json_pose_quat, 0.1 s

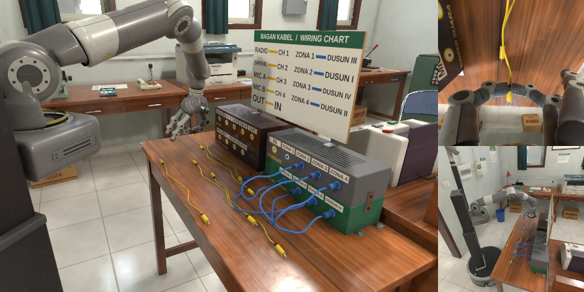R 743 -17 65, 3 15 -99, -81 58 6, 1, tips 0 -16 157, 30 105 171, 0 9 160, -30 105 171. Base. Camera -349 -600 494, 86 36 -37, 39 -92 0
{"arm": {"position": [0.743, -0.017, 0.065], "rotation": [0.046, -0.453, 0.888, 0.060], "gripper": 0.001, "thumb": [0.000, -0.016, 0.157], "index": [0.030, 0.105, 0.171], "middle": [0.000, 0.009, 0.160], "ring": [-0.030, 0.105, 0.171]}, "base": [0.000, 0.000, 0.000]}

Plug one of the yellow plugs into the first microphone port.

{"arm": {"position": [0.711, -0.011, 0.116], "rotation": [0.042, -0.385, 0.920, 0.061], "gripper": 0.000, "thumb": [0.000, -0.012, 0.155], "index": [0.030, 0.098, 0.175], "middle": [0.000, 0.002, 0.156], "ring": [-0.030, 0.097, 0.175]}}
